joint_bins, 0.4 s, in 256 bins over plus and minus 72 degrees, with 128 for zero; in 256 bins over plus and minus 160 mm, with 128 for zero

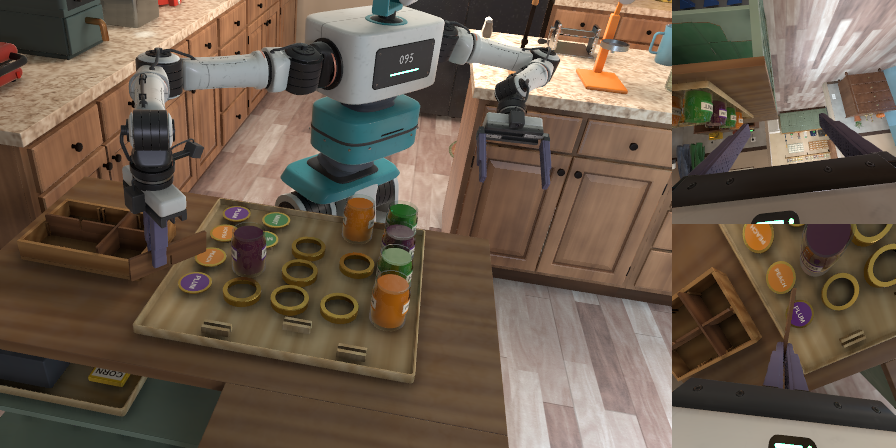R joints 79 106 -77 80 90 -98 63, 221 -694 993, -10 -1 -100, 99 2 -10, 4. L joints 73 56 -82 133 38 -41 48, 477 36 1049, 60 -64 -47, 73 68 0, 128. Torso joints 391. Base. Camera 1033 -1052 1636, -60 59 -54, 66 74 8

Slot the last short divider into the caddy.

127 153 124 134 127 133 78 0 128 128 128 128 128 128 128 255 128 128 128 128
